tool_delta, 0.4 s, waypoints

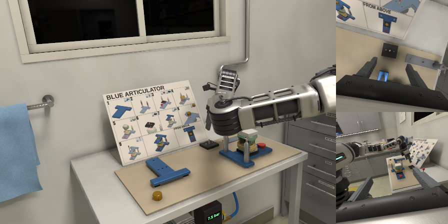R 633 205 1031, -91 15 -38, -39 -6 92, 110. L 172 359 1014, -17 94 28, 86 0 51, 79. Base. Camera 474, -2 28 96, 100 8 0

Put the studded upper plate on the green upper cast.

R500500500 L514489569501506499500 B500500500
